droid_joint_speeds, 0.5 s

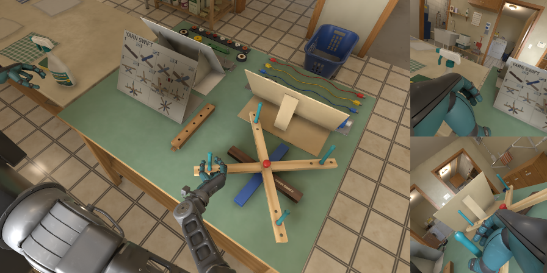R joints 5 76 -59 120 122 52 25, 467 -306 937, 76 61 -24, 62 -78 0, 32, tips 15 23 125, 24 70 126, 6 70 126, -10 41 63. L joints -28 30 45 120 77 -61 27, 416 461 1031, 38 -67 -64, -87 -49 0, 50, tips 15 -14 124, 24 -80 126, 7 -80 125, -10 -40 66. Torso joints 574. Base. Camera 61 -511 1751, 50 28 -82, 48 -87 0

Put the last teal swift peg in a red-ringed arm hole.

[-0.07, 0.15, -0.01, 0.07, -0.07, 0.06, 0.14, 0.66, 0.000, 0.000, 0.000, 0.000, 0.000, 0.000, 0.000, 0.000, 0.000, 0.000, 0.000, 0.002, 0.00, 0.00, 0.00, 0.00, 0.00, 0.00, 0.00, 0.48, 0.000, 0.000, 0.000, 0.000, 0.000, 0.000, 0.000, 0.000, 0.000, 0.000, 0.000, 0.000, 0.000, 0.000, 0.000, 0.000]
